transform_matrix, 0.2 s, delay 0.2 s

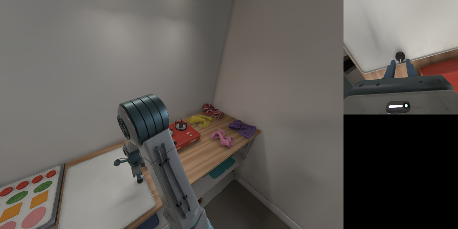R 440 70 63, 1 0 -100, 99 -16 1, 28. Base. Camera 1 104 711, 74 -44 -51, -51 -86 0
matrix: 0.160 0.987 0.005 0.440 0.987 -0.160 0.001 0.070 0.001 0.005 -1.000 0.063; gripper: 0.028
base: 0.000 0.000 0.000

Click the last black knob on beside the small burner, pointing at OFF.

matrix: 0.160 0.987 0.004 0.438 0.987 -0.160 0.001 0.070 0.001 0.004 -1.000 0.032
